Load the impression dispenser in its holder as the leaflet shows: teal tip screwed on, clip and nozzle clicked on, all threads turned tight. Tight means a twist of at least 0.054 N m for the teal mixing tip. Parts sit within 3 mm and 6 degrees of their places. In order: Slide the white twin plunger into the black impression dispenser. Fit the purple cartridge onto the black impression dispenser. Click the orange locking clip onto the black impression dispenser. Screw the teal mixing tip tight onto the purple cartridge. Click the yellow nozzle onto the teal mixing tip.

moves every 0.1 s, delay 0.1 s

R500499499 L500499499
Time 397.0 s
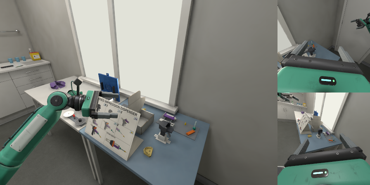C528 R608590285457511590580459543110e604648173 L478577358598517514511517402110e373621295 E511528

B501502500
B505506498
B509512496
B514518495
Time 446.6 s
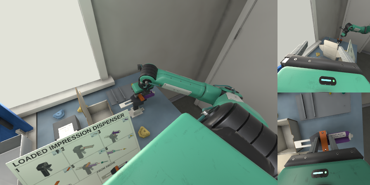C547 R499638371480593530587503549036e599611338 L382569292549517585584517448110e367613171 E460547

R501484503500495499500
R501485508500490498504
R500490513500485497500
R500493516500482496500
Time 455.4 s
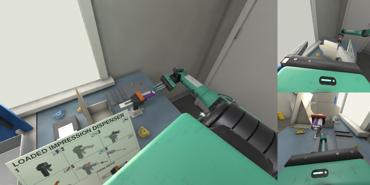C547 R526648391414513451450473582020e598621330 L382569292550517585584517448110e367613171 E460547

R504493485494499511500
R502495491496499507500
R501497495498500503500
hold
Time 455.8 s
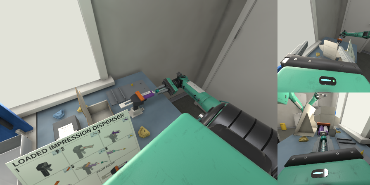C547 R527645385413495451454474585020e599625324 L382569292549517585584517448110e367613171 E460547

hold
hold
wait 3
R499499499
hold
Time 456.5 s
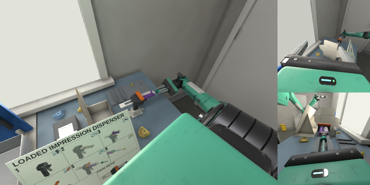C547 R528645384413494451454474585020e599626324 L382569292549517585584517448110e367613171 E460547

hold
hold
R496498496500500500495
R493497494
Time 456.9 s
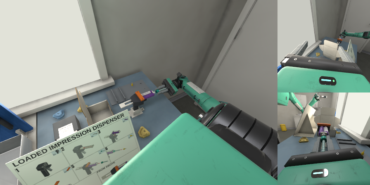C547 R527645384413494451454474585020e599626324 L382569292549517585584517448110e367613171 E460547

R491497493
R492498494501500500504
R493498495
R495498496497500498500
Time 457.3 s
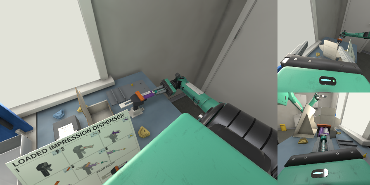C547 R524644382413495451454473585020e599626322 L382569292549517585584517448110e367613171 E460547

R496499497481499488500
R496500497463497478500
R497499497454497473500
R499499499453497473500
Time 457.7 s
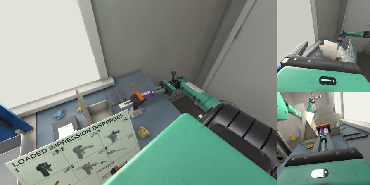C547 R522644382413495451450515586020e601624324 L382569292549517585584517448110e367613171 E460547

R499499498454497473500
R499499499454498472500
R499499498454498472500
R499499498453498472500
